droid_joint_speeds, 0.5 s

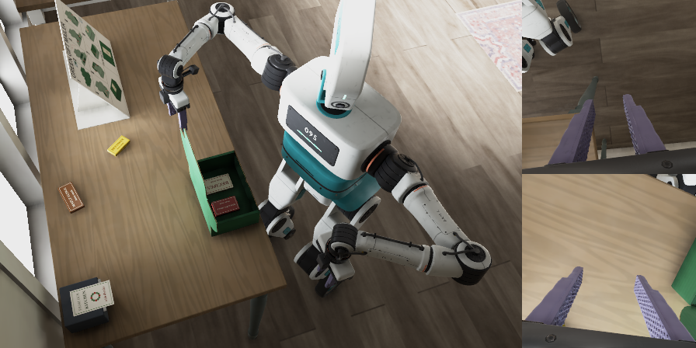R joints 107 99 -101 122 91 -96 33, 305 -449 125, 0 1 -100, 17 99 1, 73. L joints 122 72 -115 132 101 -88 37, 329 290 152, 0 0 -100, 34 94 0, 40. Torso joints 340. Base. Camera 868 493 1514, -39 -36 -85, -74 67 6

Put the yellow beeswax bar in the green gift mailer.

[-0.23, -0.62, -0.05, -1.15, 0.05, 0.30, -1.07, 0.41, 0.00, 0.00, 0.00, 0.00, 0.00, 0.00, 0.00, 0.68, 0.000, 0.000, 0.000, 0.000]
